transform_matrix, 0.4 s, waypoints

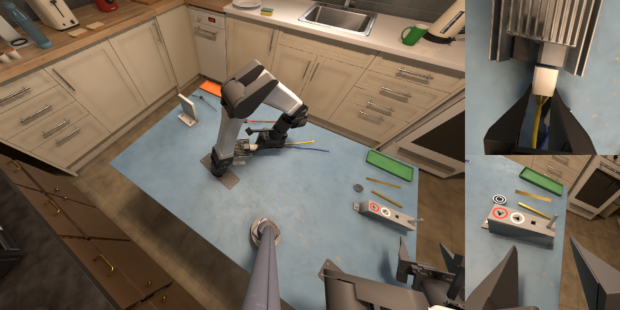R 276 -330 919, 87 19 -46, 43 -75 50, 75. L 262 254 826, -21 17 -96, 66 75 -1, 29. Camera -112 48 1430, 37 36 -86, 70 -71 0
right matrix: 0.253 0.431 0.866 0.276 0.628 -0.754 0.192 -0.330 0.736 0.496 -0.461 0.919; gripper: 0.075
left matrix: -0.723 0.659 -0.207 0.262 0.637 0.752 0.170 0.254 0.268 -0.009 -0.963 0.826; gripper: 0.029

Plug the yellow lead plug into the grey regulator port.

left matrix: -0.723 0.659 -0.206 0.263 0.637 0.752 0.169 0.258 0.266 -0.009 -0.964 0.827; gripper: 0.019
